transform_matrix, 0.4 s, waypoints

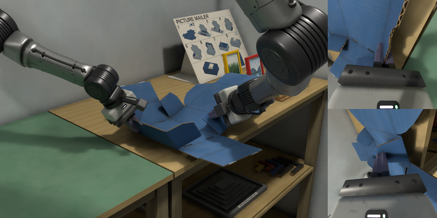R 373 -299 79, 54 63 -57, -34 -46 -82, 0. L 305 -72 46, 36 -37 -86, -73 46 -50, 3. Base. Camera -616 -434 488, 89 26 -37, 28 -96 -2
right matrix: 0.774 -0.337 0.536 0.373 -0.632 -0.456 0.626 -0.299 0.034 -0.824 -0.566 0.079; gripper: 0.000
left matrix: -0.584 -0.728 0.359 0.305 -0.806 0.464 -0.369 -0.072 0.102 -0.504 -0.857 0.046; gripper: 0.003
base: 0.000 0.000 0.000

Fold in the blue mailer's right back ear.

right matrix: 0.803 -0.336 0.492 0.384 -0.596 -0.461 0.658 -0.295 0.006 -0.822 -0.570 0.075
left matrix: -0.589 -0.729 0.349 0.306 -0.801 0.468 -0.374 -0.073 0.109 -0.499 -0.859 0.046; gripper: 0.000
